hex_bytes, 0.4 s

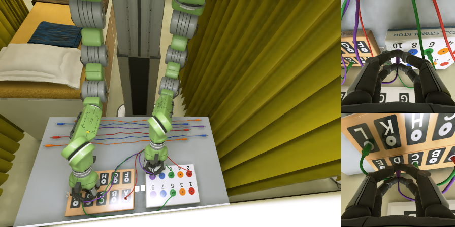R -214 762 61, -3 91 -42, 100 0 -8, 0, tips 18 -3 144, 18 6 145, -18 8 146, -18 -8 146. L 43 745 165, 0 90 -43, 100 1 1, 0, tips 18 3 144, 18 -6 146, -18 -8 146, -18 7 147. Base. Camera 851, 14 84 53, 99 -16 0

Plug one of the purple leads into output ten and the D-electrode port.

82880D861800800800FFF80080080080080080080080080080080080082D80885A800800800FFF800800800800800800800800800800800800800800800
